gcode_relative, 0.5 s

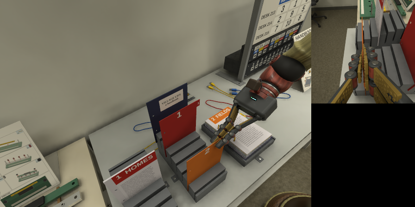R 455 425 216, 7 85 -51, 100 -8 0, 1. Base. Camera 304 688 630, 67 -36 -65, -58 -80 -15

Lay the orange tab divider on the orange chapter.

G91 G1 X-0.4 Y-17.2 Z22.2 A0.0 B0.0 C0.0 S0.0
